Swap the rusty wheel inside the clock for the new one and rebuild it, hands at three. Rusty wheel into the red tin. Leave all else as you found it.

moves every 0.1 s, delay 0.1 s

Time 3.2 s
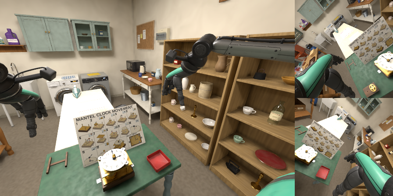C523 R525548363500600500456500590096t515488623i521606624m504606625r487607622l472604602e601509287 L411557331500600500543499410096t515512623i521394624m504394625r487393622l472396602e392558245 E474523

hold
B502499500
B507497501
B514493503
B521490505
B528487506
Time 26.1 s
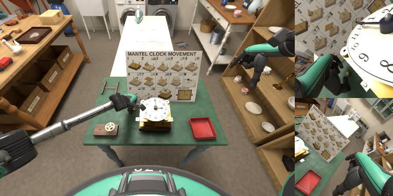C551 R581574333501600494481506598072t515488623i515605624m506543574r490540566l479539560e618563245 L479649347500600500474500404017t518475606i517431607m506457574r490460566l478461560e409581269 E500552

R463508502503492501500e471536518
R466504502503493500500e472531517
R470501501503494500500e474524516
R475500501502496501500e478519513
R481498501502497501500e483513510
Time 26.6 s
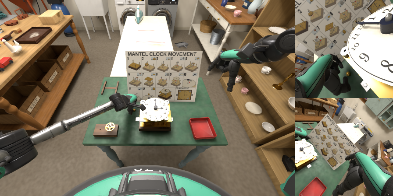C551 R563577334500600499468501595072t515488623i515605624m506543574r490540566l479539560e604578253 L479649347500600500474500404017t518475606i517431607m506457574r490460566l478461560e409581269 E500552

R487498500501497500500e488508507
R493499500e493504504
R497500500
hold
hold
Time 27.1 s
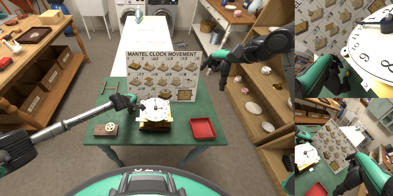C551 R559577334500600500466500594072t515488623i515605624m506543574r490540566l479539560e601580255 L479649347500600500474500404017t518475606i517431607m506457574r490460566l478461560e409581269 E500552

hold
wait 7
R488508499501508500500t500504501i500490502 L489491497
R474518498501517500500t500510501i500484501 L478480493
R458528497500526501500t500511501i500484497 L466470490
R450532497500531501500t500512500i500488491 L459465487
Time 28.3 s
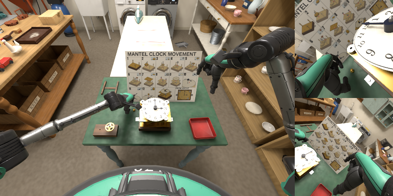C551 R550584334500600500486500599055t515496624i515590625m506543574r490540566l479539560e596584255 L472642345500600501474501403017t518475606i517431607m506457574r490460566l478461560e401578266 E500552

R446534498500533500500t500510496i501489484 L455462486
R446535498500534500500t500512488i501489486 L455460486
R447536497500534500500t500512483i501490491 L456460487e463460481
R448536497500534500500t501509486i501491497 L457461487
R451534497500532500500t501510492i501496499 L459463488
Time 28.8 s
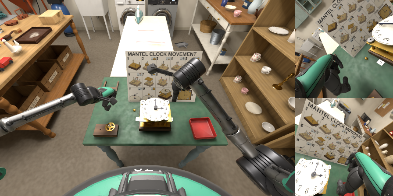C551 R524602332499600500543501590028t516515609i517573608m506543574r490540566l479539560e572593262 L449623338500600501474501403017t518475606i517431607m506457574r490460566l478461560e382560256 E500552

R455531498501529500500t500503500i500499500e440509501 L463467488
R469526498501520499500t500504499i501496499m500500499r500500498l500500499e456507495 L472475492
R484521498500510500500t500503499i500498500m500500501r500500499 L482484495
R496512500500503500500t501504499m500500501 L493492498
Rt501503500m500500501r500500501l501500500 L499497499499499500500
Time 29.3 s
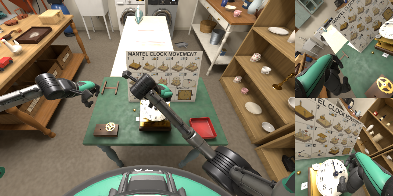C551 R510613332500600501568500573019t517522606i517569607m506543575r490540565l478539559e554596261 L437612335500600501474501404017t518475606i517431607m506457574r490460566l478461560e375547248 E500552

R501500501t500502500i500498500m500500499
Rt500505498i501495498m500500497r500501498l500500498
Rt500500499i500499500m500500499r500501500l500500501
Rt500500501i500502501m500500501r500500501
Rt500499501l500500501
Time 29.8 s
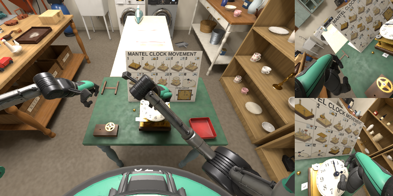C551 R510614332500600501568500573016t517525606i517567607m506543573r490541566l479539559e554596261 L437612334500600500475500403017t518475606i517431607m506457574r490460566l478461560e375547248 E500552

hold
hold
hold
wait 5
R500509499500499500500
R499518498500498500500
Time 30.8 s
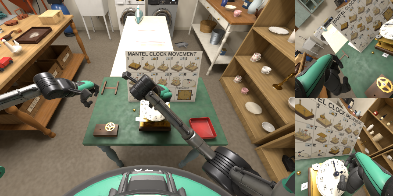C551 R510614332500600501568500573017t517525607i517569608m506543574r490540566l478539559e554596260 L437612334500600500475500403017t518475606i517431607m506457574r490460566l478461560e375547248 E500552

R499519498
R500514500
R501511500
R501510500
R500510500
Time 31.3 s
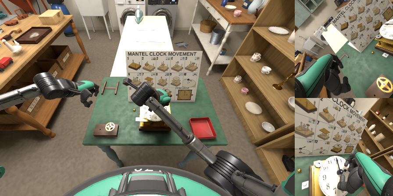C551 R510622331500600501567500575017t517525607i517569608m506543574r490540566l478539559e555597258 L437612334500600500475500403017t518475606i517431607m506457574r490460566l478461560e375547248 E500552

R500510500
hold
R500502500
hold
Rt500505500i500495500
hold
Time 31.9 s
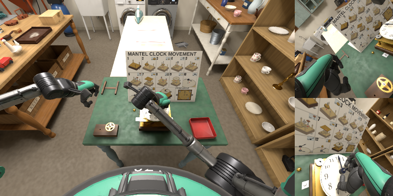C551 R510625331500600501567500575016t517525607i517569608m506543574r490540566l478539559e555598257 L437612334500600500475500403017t518475606i517431607m506457574r490460566l478461560e375547248 E500552

Ri500495500
Rt501502500i501495500
Ri501495500
Rt501502500i501495500
Rt500503500i500495500
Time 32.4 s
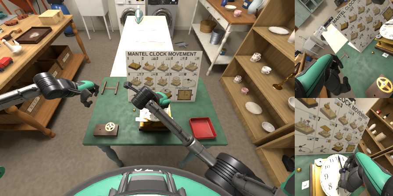C551 R510625331500600501567500575007t518530607i518561608m506543574r490540566l478539559e555598257 L437612334500600500475500403017t518475606i517431607m506457574r490460566l478461560e375547248 E500552

Rt499504500i500495500
Rt500500499i500498499r500500499
Rt500503498i501496497m500500497r500500497l501500498
hold
Rt501505498i501496498m500500497r500500497l501500497
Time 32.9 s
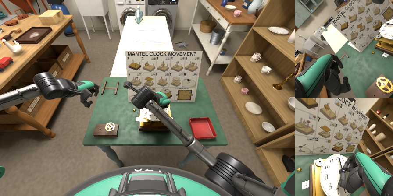C551 R510625331500600501567500575005t518531606i518559608m506543573r490540565l479539558e555598257 L437612334500600500475500403017t518475606i517431607m506457574r490460566l478461560e375547248 E500552

Ri501495498m500500497r500500497
Rt500503498m500500497r500500497l500500498
Rm500500497r500500497l500500498
R501500500m500500497r500500497l500500498
R501496500
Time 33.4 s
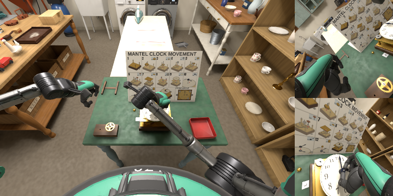C551 R510625331500600501567500575004t518532607i518560608m506543568r490540560l479540555e555598257 L437612334500600500475500403017t518475606i517431607m506457574r490460566l478461560e375547248 E500552

R500492500m500500497r500501498l500501498
R500489500
R501488500
R504483501500498500500t500503499i501494498m500501499r499501499l500501499
R511481503500494500500
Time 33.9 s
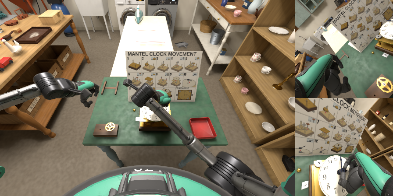C551 R511619331500600501566500575004t518532606i519559608m506544565r490541558l478541553e555597258 L437612334500600500475500403017t518475606i517431607m506457574r490460566l478461560e375547248 E500552

R529491508500486500500e534497499
R547505513500477500500e556496490
R559512516500472500500e567492483
R559516516500472500500e565487479
R549528514500476500500
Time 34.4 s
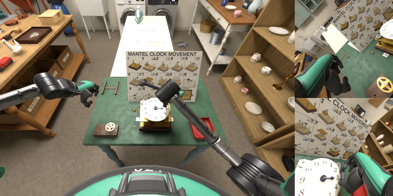C551 R530620337500600500539500592004t518532607i519558609m506544564r490541557l478541552e580594253 L437612334500600500475500403017t518475606i517431607m506457574r490460566l478461560e375547248 E500552

R537542511501482500500
R526552508501487500500
R519553506501490500500
R514547504500493501500
R510537502500496501500
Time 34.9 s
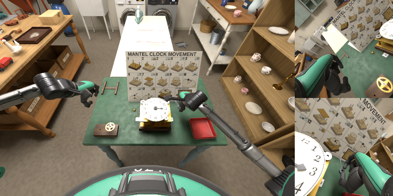C551 R545642342500600500512500599004t518532607i519558609m506544564r490541557l478541552e591591246 L437612334500600500475500403017t518475606i517431607m506457574r490460566l478461560e375547248 E500552

R506528501
R502523500501499500500
R500517500
R499512500
hold
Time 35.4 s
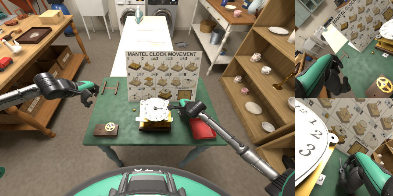C551 R547654342500600501509499600004t518532607i519558609m506544564r490541557l478541552e589592245 L437612334500600500475500403017t518475606i517431607m506457574r490460566l478461560e375547248 E500552

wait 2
Rt500502499i500498499
Rt499500500i500499500
Rt500499500i500501500
Rt500498500i500502500
Rt501497500i500503500
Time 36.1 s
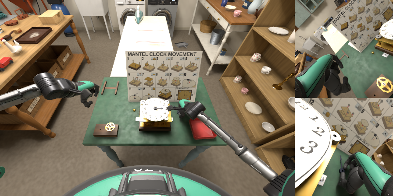C551 R547655342500600501509499600005t518532607i519559608m506544564r490541557l478541552e589592245 L437612334500600500475500403017t518475606i517431607m506457574r490460566l478461560e375547248 E500552

Rt500496500i500504500
R500500500t499492500i499510500m500499504r500500502l500499502
Ri499510499m500500506r500500504
Rt499496499m500499507r500499503l501497504
Ri499503499m500500506r501498504l501498503
